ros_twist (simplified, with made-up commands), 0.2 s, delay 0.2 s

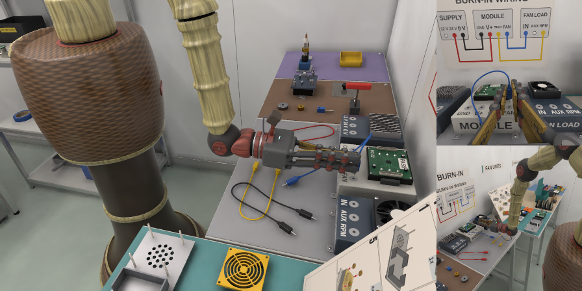R 627 -434 104, 92 -39 -7, -39 -92 2, 11. Base. Camera 350 -933 541, 1 81 -58, 99 -8 -10

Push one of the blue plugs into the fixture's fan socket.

twist: {linear: {x: 0.000, y: 0.000, z: -0.031}, angular: {x: 0.00, y: 0.00, z: 0.00}}
gripper: {position: 0.000}
cmd_vel: {linear: {x: 0.000, y: 0.000}, angular: {z: 0.00}}
